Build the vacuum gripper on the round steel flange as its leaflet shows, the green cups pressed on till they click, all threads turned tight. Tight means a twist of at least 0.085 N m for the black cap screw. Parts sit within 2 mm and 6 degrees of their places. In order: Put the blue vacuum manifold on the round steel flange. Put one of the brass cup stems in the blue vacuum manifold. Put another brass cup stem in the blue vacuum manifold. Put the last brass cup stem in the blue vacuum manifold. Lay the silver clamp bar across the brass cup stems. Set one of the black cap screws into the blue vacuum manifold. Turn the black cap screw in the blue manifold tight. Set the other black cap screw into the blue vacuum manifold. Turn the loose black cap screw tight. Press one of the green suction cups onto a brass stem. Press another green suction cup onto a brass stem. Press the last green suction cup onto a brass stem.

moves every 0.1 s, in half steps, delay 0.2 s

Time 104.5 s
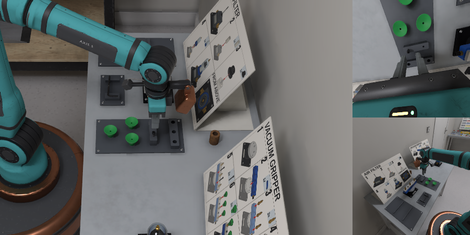C548 R510826533500600500491500600025

hold
hold
R498502500
R498508502
R498518502500502500500
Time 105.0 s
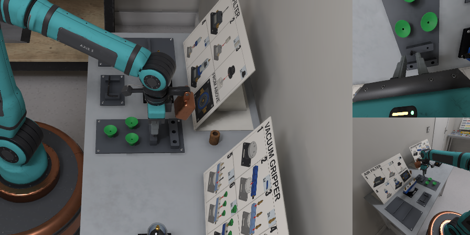C548 R509829531500600500491500600025

R498524502
R498522502
R498518502
hold
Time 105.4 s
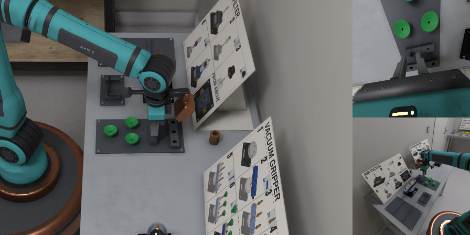C548 R510831531500600500492500600025

hold
hold
R498498500500500498475
hold
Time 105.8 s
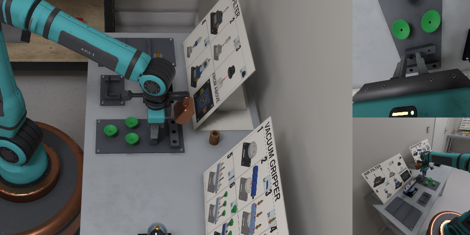C548 R509834531500600500492500600025

hold
R498498502500500500500
hold
hold
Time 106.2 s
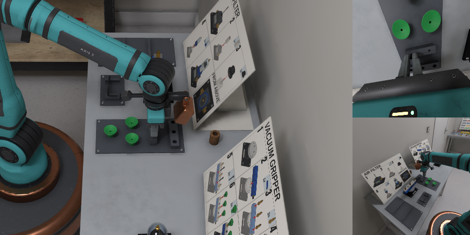C548 R509834531500600500492500600008

R498492500
R498484500
R498470502
R498454504
R497436512
R498422522
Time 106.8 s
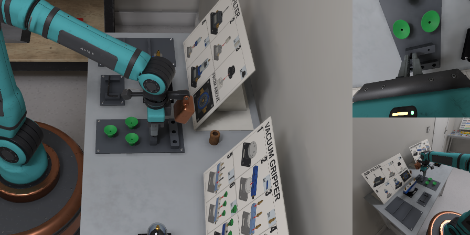C548 R509831531500600500492500600008

R499412540
R498412556
R494424578
R490444596
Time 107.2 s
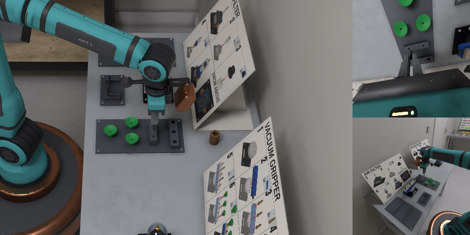C548 R509819535500600500492500600008

R489466613
R488482623
R488490631
R486494629
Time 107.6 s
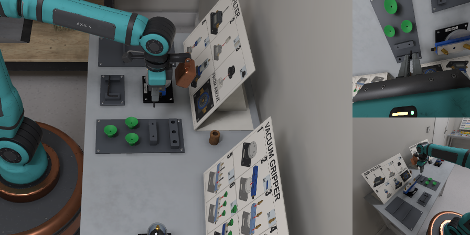C548 R509810548500600499492501600008

R493494618502502498500
R500496600
R514500573
R523502548
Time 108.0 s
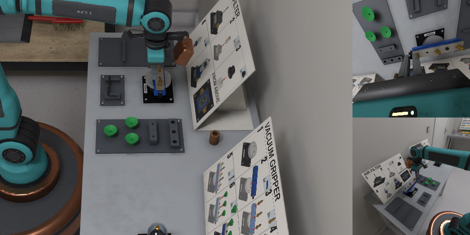C548 R507809571501600499492501600008

R524502526
R519502513
hold
hold
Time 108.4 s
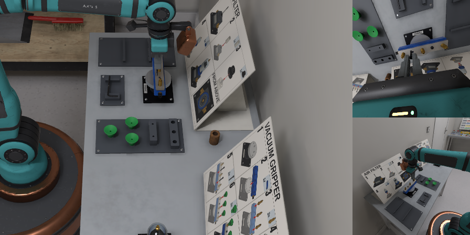C548 R510809579501600500493500600008

hold
R498498500
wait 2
R498500500
R498502500
R500506500
R500510500
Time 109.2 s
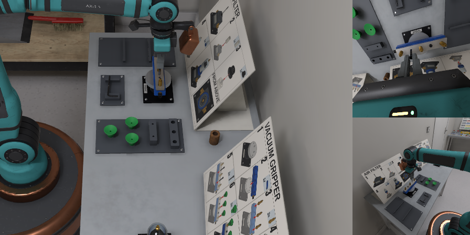C548 R511810580501600500493500600008

R500512500502502500500
R498512500
R498512500
R498512498
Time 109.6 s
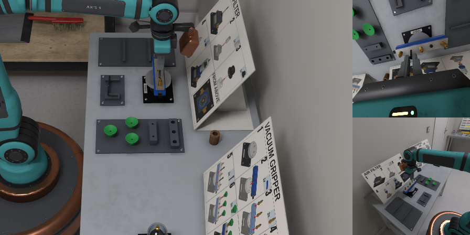C548 R512811580501600500493500600008

R498512498
R498512500
R498514500
R498514500
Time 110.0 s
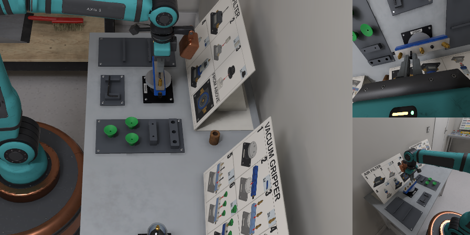C548 R512814580501600501494499600008

R498514500
R498512500
R498512500
R498512500
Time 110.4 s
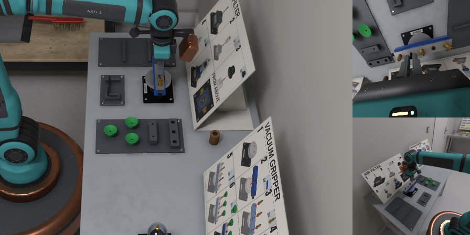C548 R512816580501600501494499600008

R498512500498500502500
R496512500
R496512500
R496510500
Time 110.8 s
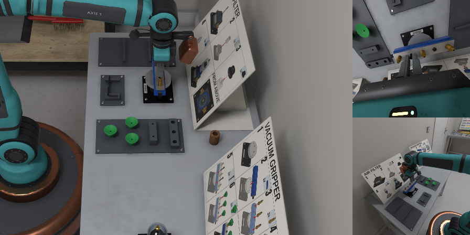C548 R512819580501600501494499600008

R498508500
hold
R498498500500500500500
hold
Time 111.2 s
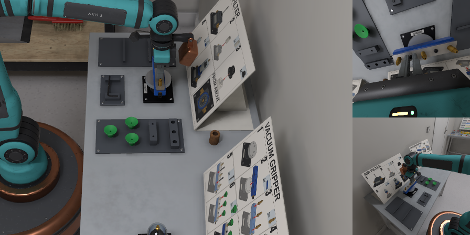C548 R512821580500600500494500600008

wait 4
R496498500500544500500
R496498500500586500500
R496498500500622500500
R496498500500632500500
R496498501500636500500
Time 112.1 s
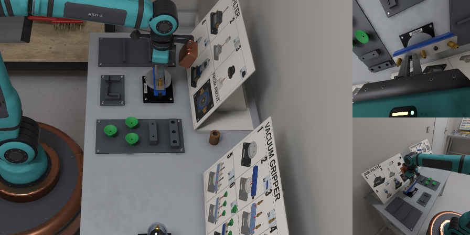C548 R512821580500600500512500599008

R496498502501636502500
R498498501501636502500
R497498500502636501500
R497498501500636500500
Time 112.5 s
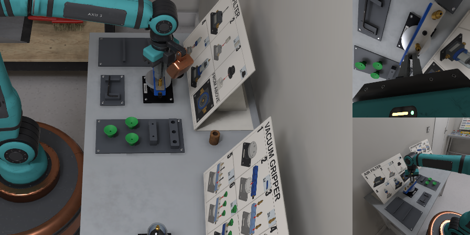C548 R512821580500600500577500564008

R497498501500636500500
R498498502500636500500
R498496502500634500500
R499496502500634500500
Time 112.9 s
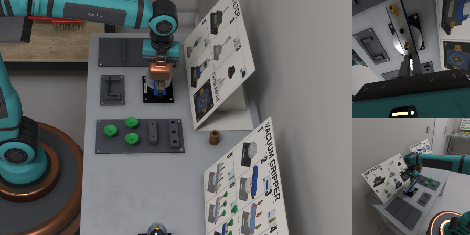C548 R511821580500600500598500482008

R499496503500628500500
R498496501500592500500
R499496502501550498500
hold
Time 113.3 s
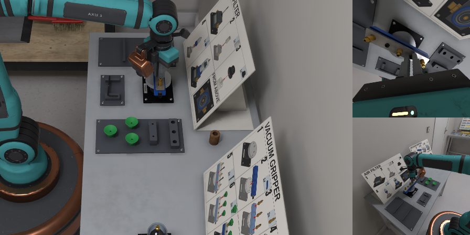C548 R511821580500600499566500425008

hold
hold
R500496500500500500510
R500496500500500500509
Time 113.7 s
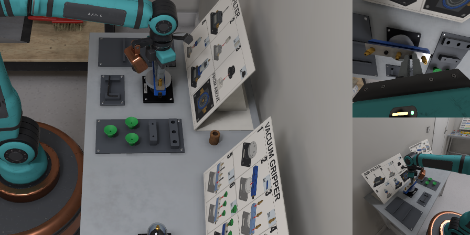C548 R511821580500600500547500412008

R500498500
hold
R497498501500492500500
R497498501500456500500
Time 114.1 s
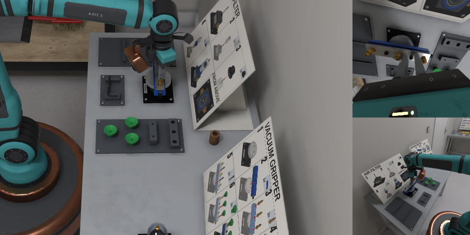C548 R511821580500600500547500412017

R497498501500412500500
R498498499500378500500
R498498499500364500500
R497498500500360500500
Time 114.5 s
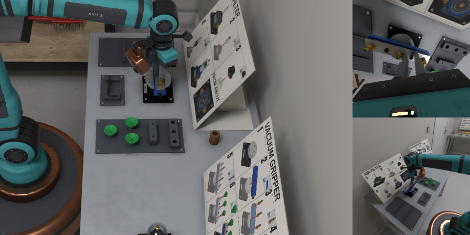C548 R511821580500600500564500423017

R498498501500358500500
R498500501500358500500
R498500500500360500500
R498500500500360500500
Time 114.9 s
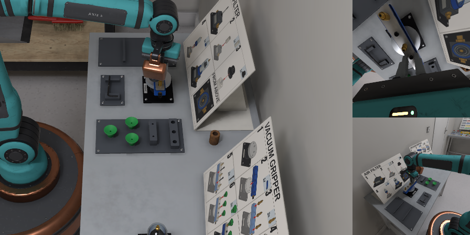C548 R511821580500600500600500501017

R498498499500360500500
R498498499501360498500
R497498500501360498500
R497498500502360499500
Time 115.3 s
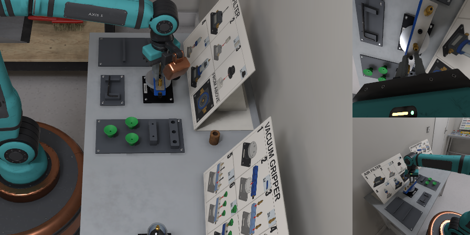C548 R511821580500600499569501573017

R497498499500360500500
R498498499500360500500
R498498500500360500500
R498498500500358500500
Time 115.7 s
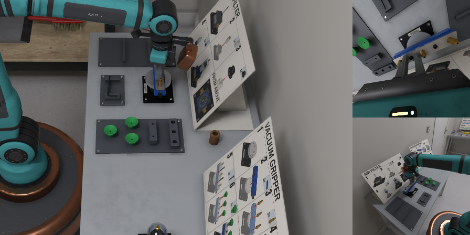C548 R511821580500600500505500600017

R498498499500358500500
R498500499500360500500
R497500500501360501500
R497500500501360502500
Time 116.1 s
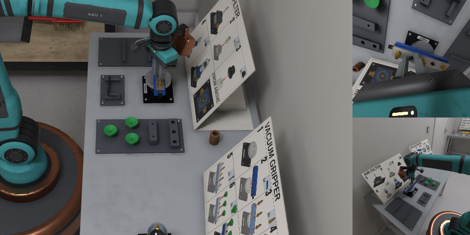C548 R511821580500600500431500573017

R498498501500360500500
R498498500500360500500
R498498500500360500500
R498498500500360500500
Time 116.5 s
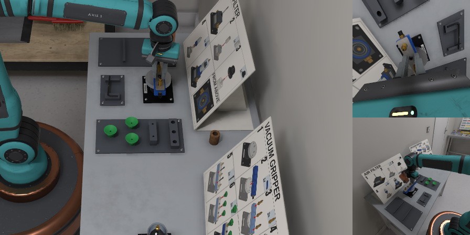C548 R511821580500600500400500491017

R498498499500366500500
R498498499500404500500
R499498499500448500500
hold
